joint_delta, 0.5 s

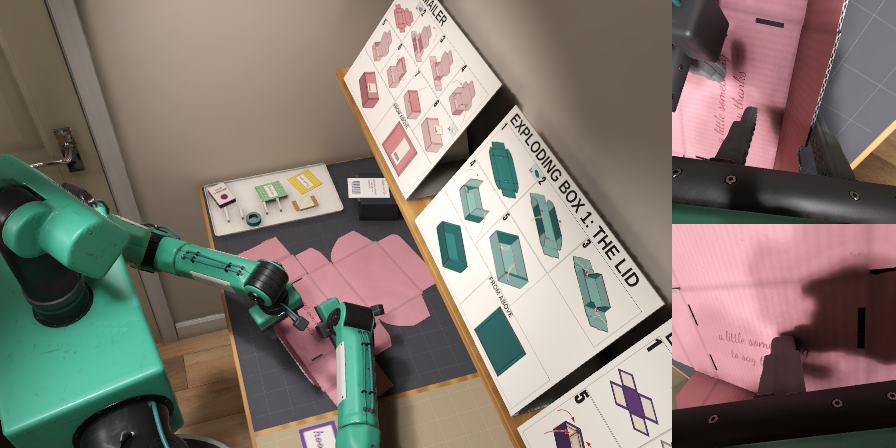R joints 46 13 -74 81 68 -60 50, 524 113 15, -6 54 -84, 10 -83 -55, 0. L joints 20 26 -49 122 25 -109 -26, 425 120 72, 17 3 -99, -98 -12 -17, 50. Torso joints 731. Base. Camera 141 -590 1335, 32 56 -76, 89 -46 4

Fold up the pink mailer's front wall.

R495494492484495501497500 L513511524479532507478490 T499 B500500500
